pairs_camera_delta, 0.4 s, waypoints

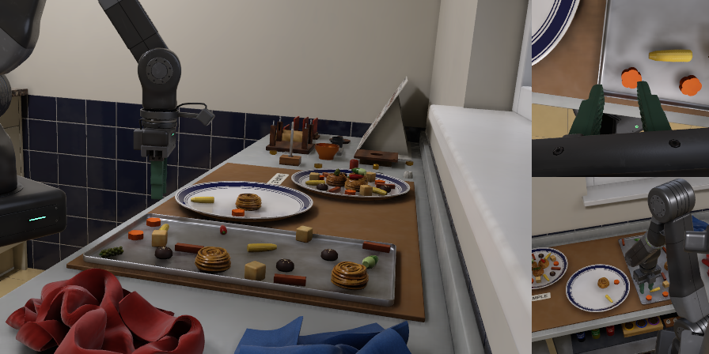R -201 24 1089, -5 97 23, 2 23 -97, 33. Base. Camera 356, 6 -97 -22

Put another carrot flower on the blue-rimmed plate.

position x=-6 y=+11 z=-11 rotation rx=-0.5 ry=+0.6 rz=+0.2 | base forward=+0 left=+0 turn_left=+0.0
